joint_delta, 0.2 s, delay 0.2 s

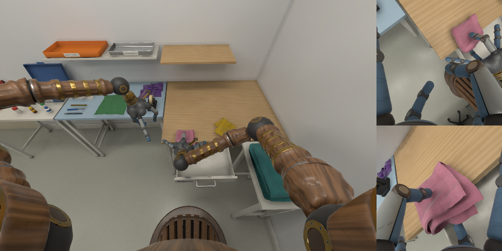R joints 16 63 -129 102 -1 -88 -58, 637 29 802, 83 -3 -56, -56 2 -83, 50, tips 0 -35 178, 146 0 158, 0 35 179, -146 0 158. L joints 55 94 -111 106 -84 56 -31, 662 244 989, 5 -26 -97, 20 -94 26, 44, tips 0 32 179, 146 0 158, 0 -32 179, -146 0 157. Torso joints 422. Base. Head 0 52. Camera 113 2 1659, 61 0 -79, 0 -100 0

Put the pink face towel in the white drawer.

R501500500504500497500487t500506500i500500500m500493498r500500500 L500500500500500500500501t500500500i501500500m500500500r501500500 E500500
